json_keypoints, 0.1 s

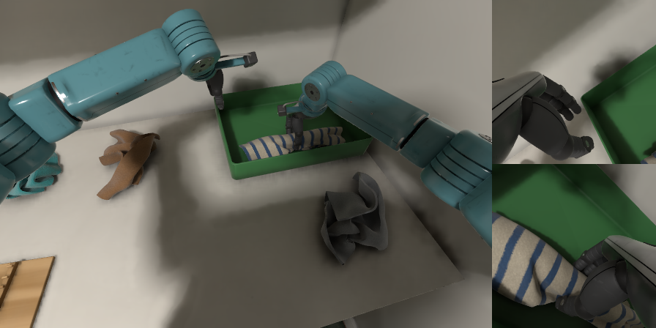R 635 -137 29, -28 -3 -96, 95 11 -28, 25, tips 15 26 125, 21 67 125, 4 66 125. L 648 66 173, 11 -14 -98, -96 -25 -7, 37, tips 15 -21 124, 21 -73 125, 4 -73 125. Base. Head 0 52. Camera 166 0 519, 62 0 -78, 0 -100 0
{"right": {"points": [668.3, -133.2, 144.1, 613.5, -139.8, 35.2, 656.5, -134.8, 22.6], "thumb": [15.1, 26.4, 124.6], "index": [21.4, 66.6, 125.3], "middle": [4.0, 66.4, 125.2]}, "left": {"points": [635.1, 82.5, 291.0, 620.9, 59.0, 170.7, 676.0, 73.6, 174.9], "thumb": [14.5, -20.7, 124.0], "index": [20.9, -72.7, 125.5], "middle": [3.8, -72.9, 125.3]}, "base": [0.0, 0.0, 0.000], "head": [0.000, 0.901]}

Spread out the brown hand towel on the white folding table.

{"right": {"points": [668.3, -133.2, 144.3, 612.7, -139.9, 35.6, 657.3, -134.6, 22.5], "thumb": [14.9, 25.1, 124.6], "index": [21.4, 68.0, 125.3], "middle": [4.1, 67.4, 125.1]}, "left": {"points": [635.0, 82.5, 291.1, 620.6, 58.9, 170.9, 676.0, 73.5, 175.1], "thumb": [14.7, -20.4, 124.0], "index": [20.8, -72.6, 125.5], "middle": [3.8, -73.0, 125.3]}, "base": [0.0, -0.1, 0.000]}
